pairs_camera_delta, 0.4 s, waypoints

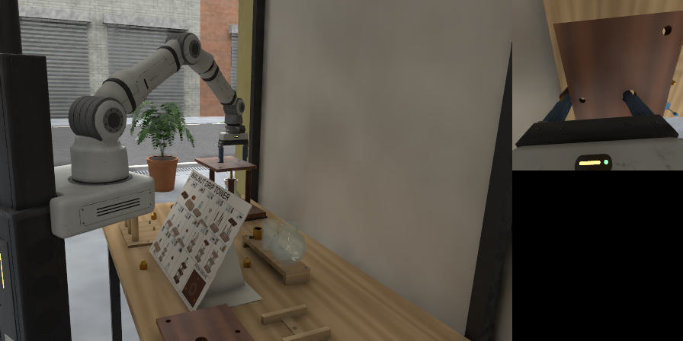R -94 -35 1716, -3 98 22, -88 8 -48, 94. Base. Camera 1293, 3 -97 -22

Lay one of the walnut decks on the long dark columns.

position x=+13 y=-3 z=+14 rotation rx=+0.0 ry=+0.0 rz=+0.2 grip=-10 | base forward=+0 left=+0 turn_left=+0.0
